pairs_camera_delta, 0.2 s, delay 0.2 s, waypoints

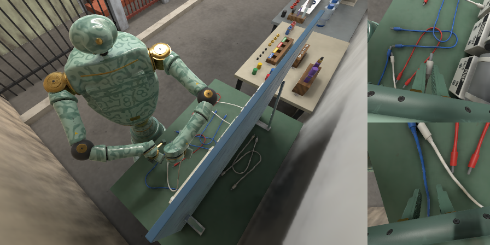R -156 228 1053, 10 46 88, 87 39 -30, 30. L 15 137 924, 27 5 96, 89 36 -27, 12. Base. Camera 1859, -6 -51 -86

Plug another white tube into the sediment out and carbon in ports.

R: position x=+38 y=-39 z=+1 rotation rx=+15.7 ry=-2.7 rz=-16.6 grip=-1 | L: position x=+12 y=-19 z=-4 rotation rx=+0.3 ry=-0.1 rz=-0.1 grip=-12 | base forward=+0 left=-1 turn_left=-0.1
